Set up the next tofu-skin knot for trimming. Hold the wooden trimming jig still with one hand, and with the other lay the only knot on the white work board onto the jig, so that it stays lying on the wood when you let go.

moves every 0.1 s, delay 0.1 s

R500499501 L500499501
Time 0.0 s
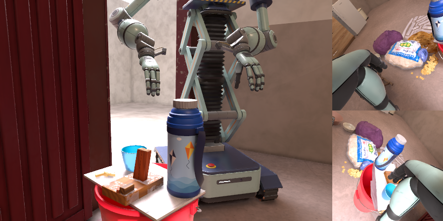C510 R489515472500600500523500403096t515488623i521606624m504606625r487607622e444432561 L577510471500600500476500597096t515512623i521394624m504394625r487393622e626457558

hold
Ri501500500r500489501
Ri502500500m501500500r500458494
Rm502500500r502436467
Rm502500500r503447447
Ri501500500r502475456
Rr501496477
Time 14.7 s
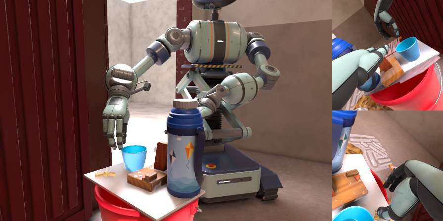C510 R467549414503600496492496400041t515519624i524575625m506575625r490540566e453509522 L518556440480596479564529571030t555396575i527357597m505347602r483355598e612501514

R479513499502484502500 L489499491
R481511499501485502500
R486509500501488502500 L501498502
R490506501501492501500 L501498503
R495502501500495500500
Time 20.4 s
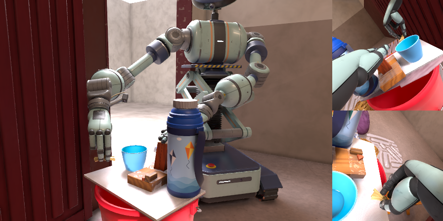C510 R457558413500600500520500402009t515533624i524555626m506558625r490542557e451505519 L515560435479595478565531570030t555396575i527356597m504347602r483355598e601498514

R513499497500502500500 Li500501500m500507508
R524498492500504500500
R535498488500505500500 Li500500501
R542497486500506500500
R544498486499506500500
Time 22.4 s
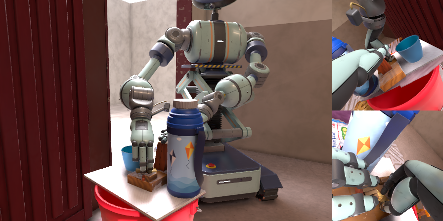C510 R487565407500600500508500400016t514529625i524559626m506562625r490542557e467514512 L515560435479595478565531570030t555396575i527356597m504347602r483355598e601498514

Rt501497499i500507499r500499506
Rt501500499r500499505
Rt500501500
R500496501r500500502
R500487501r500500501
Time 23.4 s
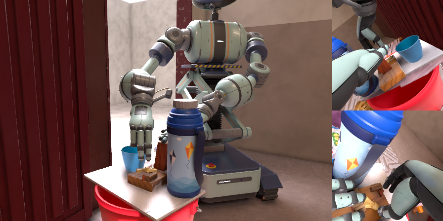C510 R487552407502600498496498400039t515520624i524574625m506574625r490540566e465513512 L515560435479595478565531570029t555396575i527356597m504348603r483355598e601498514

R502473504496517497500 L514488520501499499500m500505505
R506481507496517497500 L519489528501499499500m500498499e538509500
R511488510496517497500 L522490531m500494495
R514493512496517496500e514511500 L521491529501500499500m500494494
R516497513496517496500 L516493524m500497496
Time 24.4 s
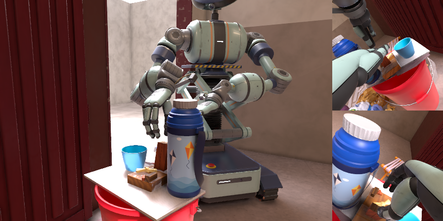C510 R498541415508598481441490420040t515519624i524574625m506575625r490540566e474522517 L528552452481596479564528571027t555396575i527356597m504352609r483355598e626505516

R504499503499503499500
R500499502
Lm500501500
hold
hold
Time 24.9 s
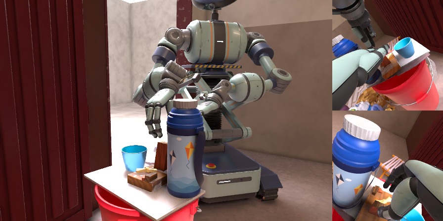C510 R500541416509598480438490423040t515519624i524574625m506575625r490540566e477524517 L528552452481596479564528571027t555396575i527356597m504351607r483355598e626505516

Lm500494493
R500499500
Lm500494493
hold
Lm500501500
hold
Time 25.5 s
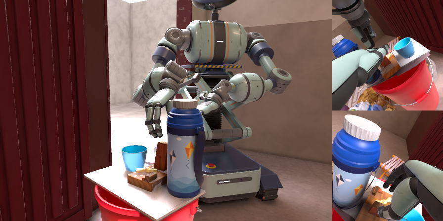C510 R500541416509598480438490423040t515519624i524574625m506575625r490540566e477524517 L528552452481596479564528571028t555396575i527356597m504349605r483355598e626505516

R500500501 Lm500501500
R500506501 Lm500495493
R500513502
R500518502500499500500
R500520501
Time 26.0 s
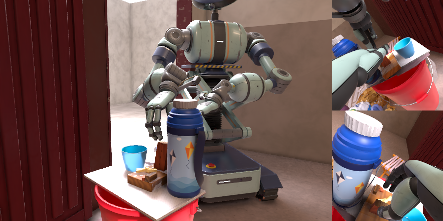C510 R500544416509598480438490422040t515519624i524574625m506575625r490540566e477525518 L528552452481596479564528571027t555396575i527356597m504351607r483355598e626505516

R500519501
R500515501 Lm500501500
R500509501 Lm500497496
hold
R500500501
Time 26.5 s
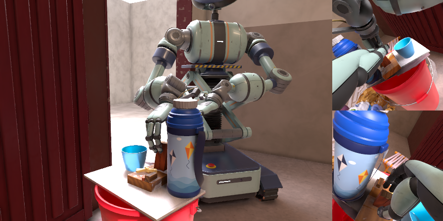C510 R500553416509598480438490422040t515519624i524574625m506575625r490540566e478526521 L528552452481596479564528571027t555396575i527356597m504352608r483355598e626505516

Rt500502500m500499500
Rt500505500i500496500m500496500
Rt500506500m500495500
Rt500505500i500496500m500495500
Rt500504500i500496500m500495500
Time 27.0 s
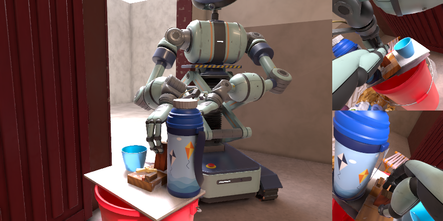C510 R500553416509598480438490422031t515524624i524571625m506571625r490540566e478527521 L528552452481596479564528571028t555396575i527356597m504350606r483355598e626505516

Rt500504500i500496500m500495500
Rt500504500i500496500m500495500
Rt500505500i500496500m500495500
Rt500504500i500496500m500495500
Rt500504500i500496500m500495500
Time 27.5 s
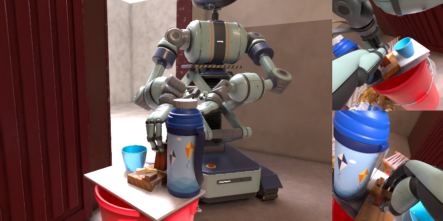C510 R500553416509598480438490422019t515530625i524565625m506563625r490540566e478527521 L528552452481596479564528571028t555396575i527356597m504350606r483355598e626505516

Rt500505500i500496500m500495500
Rt500502500i500496500m500501500
Rt500500499i500495500m500501499
Ri500495500m500501499
Rt501508498i499498499m500495499
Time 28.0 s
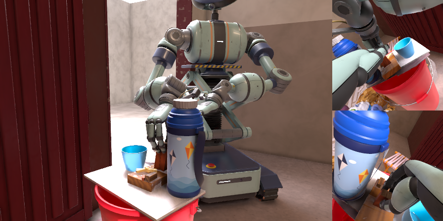C510 R500553416509598480438490422014t515532625i524560626m506562625r490540566e478527521 L528552452481596479564528571028t555396575i527356597m504350606r483355598e626505516

Rt502518495i498495498m500492498r500500497
R499499501t503526491i498492496m499488495
R497496498i498490496r500500497
R493492493r500500497
R489492486m500489495
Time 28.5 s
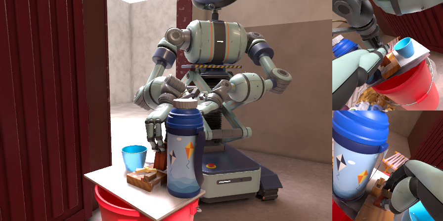C510 R499553416509598480438490422010t515534624i524560625m506560625r490540563e478526521 L528552452481596479564528571028t555396575i527356597m504350606r483355598e626505516

R484495481r500500497
R482497479t502522492r500501497
R481498478e501486480
R482498479r500501497
R483498480
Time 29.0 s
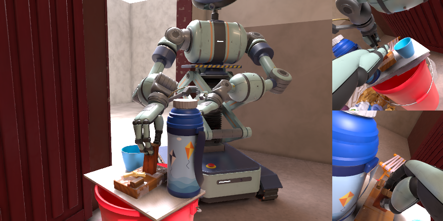C510 R491551405509598480438490422010t516535624i523560625m506560625r490541558e477522514 L528552452481596479564528571028t555396575i527356597m504350606r483355598e626505516

R489501487
R494504493t501521492r500501499
R498504499
R499502501
hold
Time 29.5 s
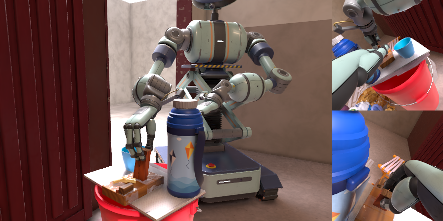C510 R487553400509598480438490422010t515535624i523560625m506560625r490542556e477519510 L528552452481596479564528571028t555396575i527356597m504350606r483355598e626505516

hold
R500499501
Rt501518494i499492497m499490496r500501500
Rt500507498i500497499m500496499
Rt500499500i500501500m500501500r500499500
Rr500499500
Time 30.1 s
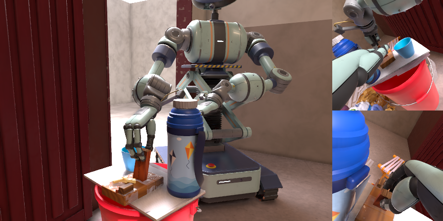C510 R486553400509598480438489422011t515534624i524560625m506560625r490543556e477519510 L528552452481596479564528571028t555396575i527356597m504350606r483355598e626505516

R500499501i500501500m500501500
Rt500500499i500501500m500501500
Rt500498500i500503500m500503500
Rt500493500i500506500m500507500r500499502
Rt500490500i500509500m500509500r500499505
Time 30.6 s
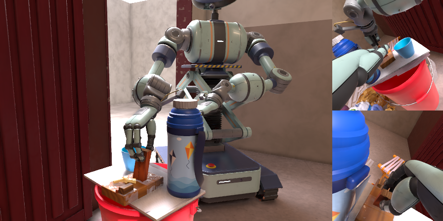C510 R487553400509598480438490422017t515531624i524563625m506563625r490542556e477519510 L528552452481596479564528571028t555396575i527356597m504350606r483355598e626505516

Rt500492500r500498506
Ri500504500r500499506
Rr500500505
R500498501
R500490501t500496500i500504500m500504500r500500502
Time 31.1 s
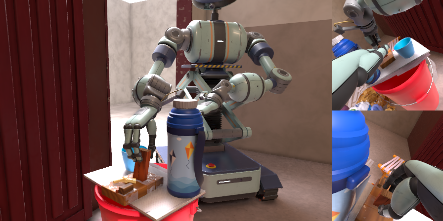C510 R487553400509598480438490422034t515522624i524571625m506571625r490540564e477519510 L528552452481596479564528571028t555396575i527356597m504350606r483355598e626505516

R499480501t500493500i500507500m500507500
R496469505t500490500i500510500m500510500
R493464511t500490500i500510500m500510500
R486465520
R481471528
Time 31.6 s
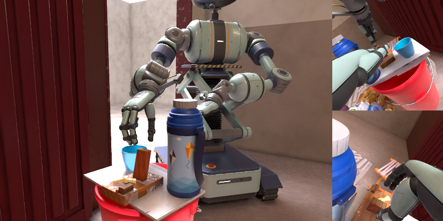C510 R485540402509598480438489422055t515512624i524582625m507583625r490540566e474517510 L528552452481596479564528571028t555396575i527356597m504350606r483355598e626505516

R478476532
R480479530e478496515
R483483524
R488488517
R494494510
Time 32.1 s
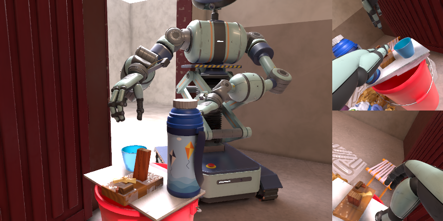C510 R475529415509597479438489422059t515510624i524584625m507584625r490540566e462516519 L528552452481596479564528571028t555396575i527356597m504350606r483355598e626505516

R497497504
hold
hold
hold
hold
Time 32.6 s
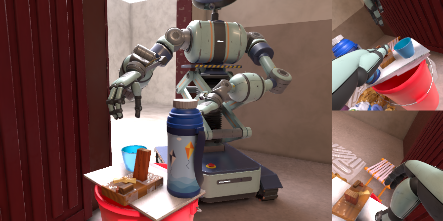C510 R474528418509598480438489422059t515510624i524584625m507584625r490540566e460515521 L528552452481596479564528571028t555396575i527356597m504350606r483355598e626505516

hold
hold
hold
hold
hold
